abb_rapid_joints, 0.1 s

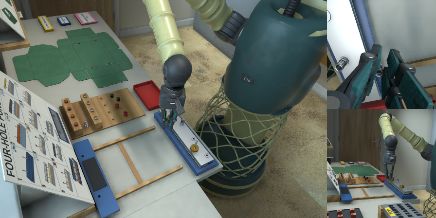R joints 133 28 49 115 -61 -63 21, 641 -66 92, 0 -1 -100, 71 -71 1, 12. Torso joints 441. Base. Camera 1132 301 756, -55 -45 -70, -70 71 11
MoveAbsJ [132.8,28.5,49.3,115.1,-60.5,-62.6,20.6], vmax, fine, tool0;
g_MoveTo 11.9;
Set_torso [441.1];
Set_base [0.0,0.0,0.0];

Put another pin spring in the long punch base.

MoveAbsJ [132.4,24.1,51.8,115.1,-59.0,-61.3,24.5], vmax, fine, tool0;
g_MoveTo 0.0;
Set_base [-0.1,0.1,0.0];
